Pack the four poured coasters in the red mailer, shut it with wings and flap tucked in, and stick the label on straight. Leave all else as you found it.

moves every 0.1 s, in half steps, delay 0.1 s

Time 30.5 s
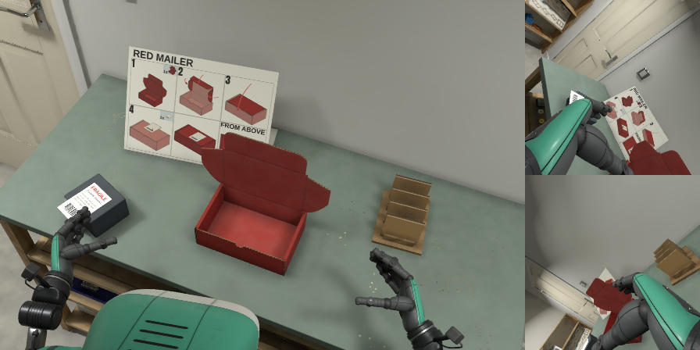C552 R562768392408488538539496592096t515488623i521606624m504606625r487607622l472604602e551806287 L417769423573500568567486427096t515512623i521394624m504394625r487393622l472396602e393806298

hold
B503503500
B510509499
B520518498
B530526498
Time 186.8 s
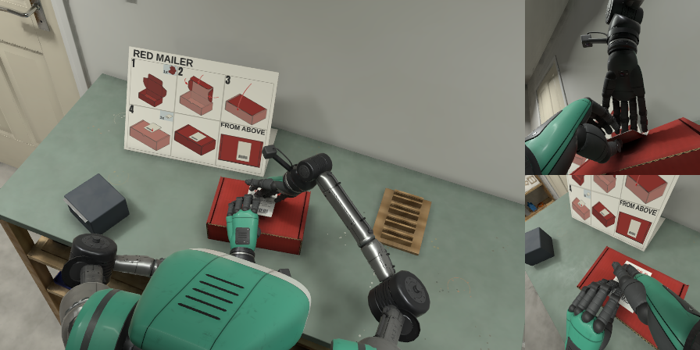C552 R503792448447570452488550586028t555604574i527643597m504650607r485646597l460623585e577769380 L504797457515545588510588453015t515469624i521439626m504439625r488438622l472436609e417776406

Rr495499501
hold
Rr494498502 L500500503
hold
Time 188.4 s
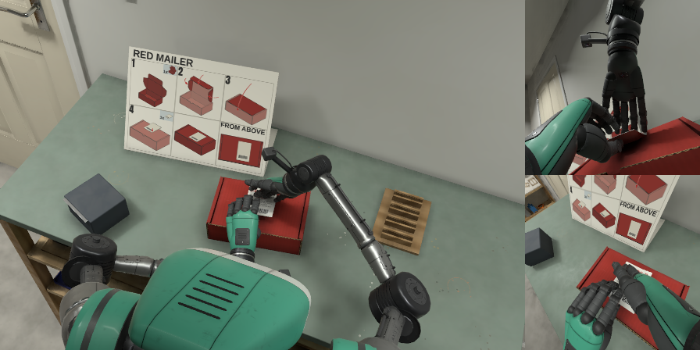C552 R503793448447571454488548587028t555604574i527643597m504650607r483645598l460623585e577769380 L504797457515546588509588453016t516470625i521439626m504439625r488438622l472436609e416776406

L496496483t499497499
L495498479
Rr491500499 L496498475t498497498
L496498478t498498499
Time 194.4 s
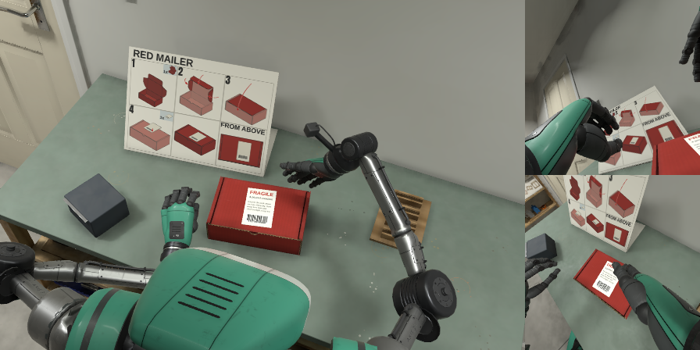C552 R524772445447569450487551585028t555604574i527643597m504650606r482645597l460623585e587760377 L468784453515545588509588453015t515468625i521439626m504439625r488438622l472436609e382758389

hold
L499496499t500504500i500496500m500496501r500496500l500496500
L496492499t500509500i500490500m500490501r500490500l500490500
L494486497t500514500i500485500m500485501r500490500l500487500
L491480495t500517500i500483500m500484500r500485500l500483500
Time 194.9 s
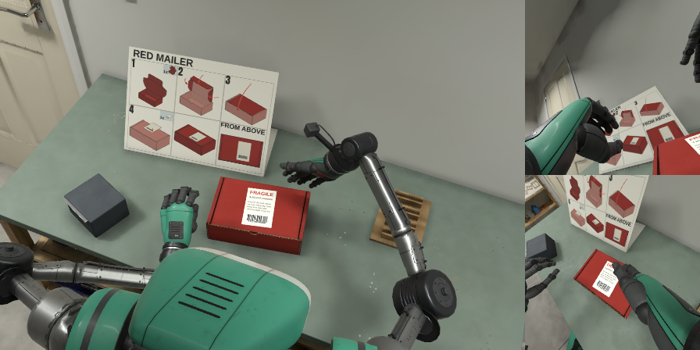C552 R524772445447569450487551585028t555604574i527643597m504650606r482645597l460623585e587760377 L467783452515545588509588453027t515474625i521432626m504432626r488432622l472429609e381757388

L488478495t500514500i500486500m500486500r500487500l501489500
L488478495m500492499r500489500
L490478496l500497500
L491478495499500499500
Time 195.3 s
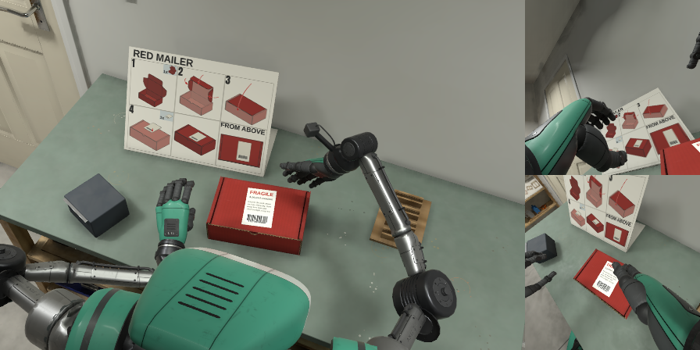C552 R524772444447569450487551585028t555604574i527643597m504650606r482645597l460623585e587760377 L465779451515545588509588453059t515490625i521416626m504416625r487417622l473416609e378755385

L493484496
L494488497l500499500
hold
hold
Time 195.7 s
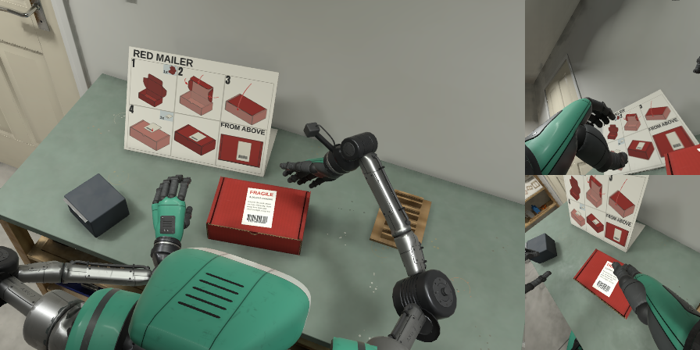C552 R524772444447569450487551585028t555604574i527643597m504650606r482645597l460623585e587760377 L464776451515546587509587452060t515490625i521415626m504416625r487415622l472413609e377754384

hold
hold
hold
hold
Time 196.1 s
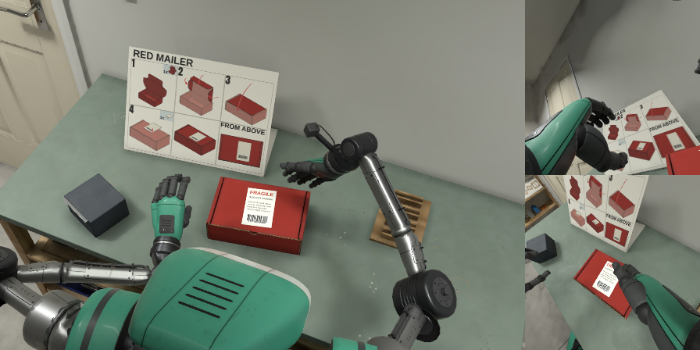C552 R524772444447569450487551585028t555604574i527643597m504650606r482645597l460623585e587760377 L463776451515546588509587452060t515491625i521415626m504416625r487415622l472413609e376753384

hold
hold
hold
hold
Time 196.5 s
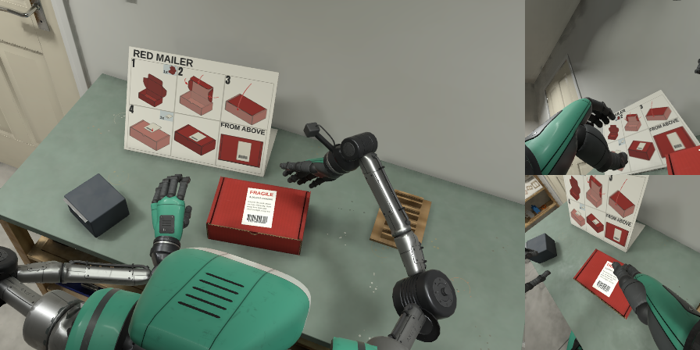C552 R524772444447569450487551585028t555604574i527643597m504650606r482645597l460623585e587760377 L463776451515546588509587452060t515491625i521415626m504416625r487415622l472413609e377753384

done
